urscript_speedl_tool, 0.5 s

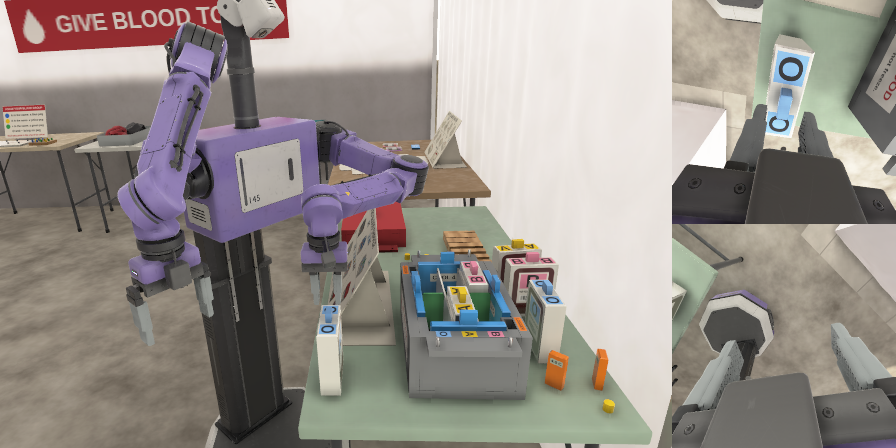R -279 401 636, 0 100 0, -69 0 -72, 94. L -44 505 871, 0 100 0, 100 0 -6, 36. Base. Camera 724, -2 36 93, 100 5 0

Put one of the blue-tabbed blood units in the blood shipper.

speedl(in_tool([0.000, 0.000, 0.000, 0.00, 0.00, 0.00]), a=5) # right
rq_move(0) # right
speedl(in_tool([-0.001, 0.000, 0.076, 0.00, 0.00, 0.00]), a=5) # left
rq_move(158) # left
set_base([0.000, 0.000, 0.000])
